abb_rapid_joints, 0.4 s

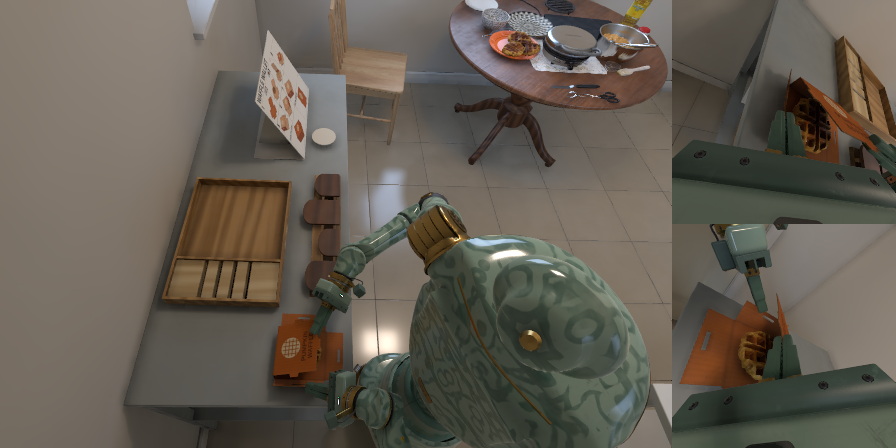R joints -37 33 12 133 -96 35 -134, 337 -232 102, 74 63 -25, 48 -22 85, 1. L joints 49 15 -89 111 18 -72 -68, 394 -115 50, 59 -57 -57, -37 -82 44, 1. Torso joints 352. Base. Camera 437 46 1049, -24 -50 -84, -92 38 4
T_ROB_R: MoveAbsJ [-37.2,32.9,12.3,133.0,-95.8,34.6,-134.4], vmax, fine, tool0;
T_ROB_R: g_MoveTo 0.9;
T_ROB_L: MoveAbsJ [48.6,14.6,-88.7,110.7,17.9,-72.2,-68.3], vmax, fine, tool0;
T_ROB_L: g_MoveTo 0.9;
Set_torso [351.9];
Set_base [0.0,0.0,0.0];

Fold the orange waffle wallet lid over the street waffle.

T_ROB_R: MoveAbsJ [-38.9,30.3,11.8,132.2,-91.5,34.3,-145.1], vmax, fine, tool0;
T_ROB_R: g_MoveTo 0.0;
T_ROB_L: MoveAbsJ [48.7,14.6,-88.7,110.6,18.2,-72.6,-68.5], vmax, fine, tool0;
T_ROB_L: g_MoveTo 0.0;
